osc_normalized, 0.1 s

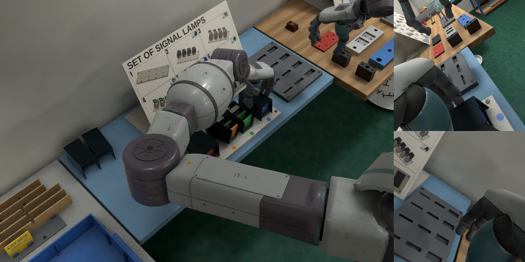R 592 -395 161, 0 0 -100, 100 -2 0, 62, tips 22 17 153, 30 99 154, 6 99 155. L 643 -129 75, 1 -6 -100, 1 100 -6, 53, tips 21 -21 153, 30 -94 155, 6 -94 155. Base. Camera 62 722 1173, 44 -44 -78, -71 -71 0

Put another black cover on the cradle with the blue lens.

[0.000, 0.000, 0.000, 0.000, 0.000, 0.000, -0.04, 0.000, 0.000, 0.000, 0.000, 0.000, 0.000, 0.000, 0.000, 0.000, 0.000, 0.000, 0.000, 0.000, 0.000, 0.000, 0.00, 0.000, 0.013, 0.000, 0.000, -0.015, 0.000, 0.000, -0.015, 0.000, 0.000, 0.000, 0.000]
